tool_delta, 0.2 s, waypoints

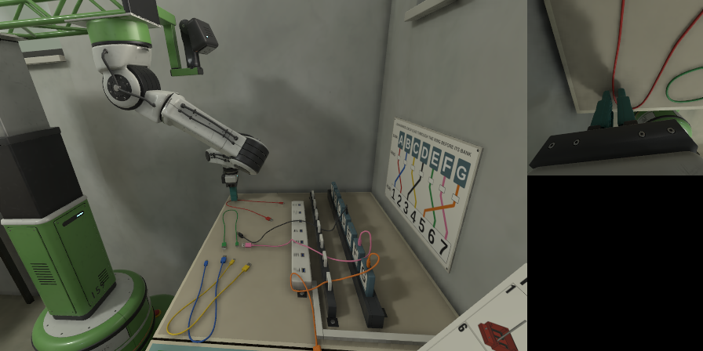R -169 495 1026, 0 100 0, 3 0 -100, 14. Base. Camera 514, -2 36 93, 100 6 0

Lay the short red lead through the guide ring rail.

R523507450500500500506 B500500500
